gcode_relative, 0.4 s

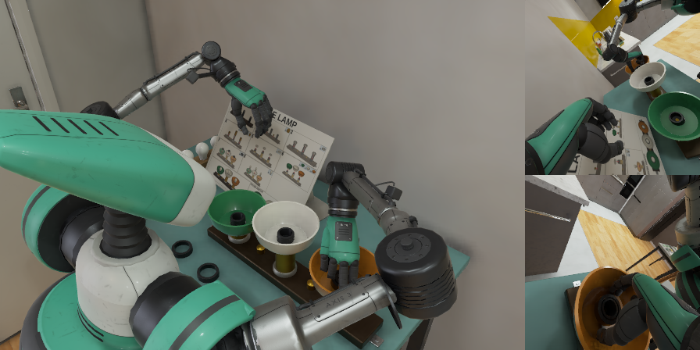R 418 -177 122, -1 1 -100, -78 -63 0, 69, tips 15 4 125, 24 88 126, 6 88 125, -10 40 66, -22 39 59. L 539 227 273, 3 -15 -99, -17 97 -15, 27, tips 15 -25 125, 21 -68 125, 4 -67 125, -13 -68 122, -27 -71 109. Base. Camera -137 -504 823, 57 59 -57, 71 -70 -1

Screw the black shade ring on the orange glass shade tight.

T1 G91 G1 X0.4 Y-0.2 Z-0.5 A0.0 B0.0 C0.0 S55.4
T1 M100 (thumb) 0.2 7.6 0.0
T1 M100 (index) 0.0 -8.1 0.0
T1 M100 (middle) 0.0 -8.5 0.0
T2 G91 G1 X0.0 Y0.0 Z0.0 A0.0 B0.0 C0.0 S27.1
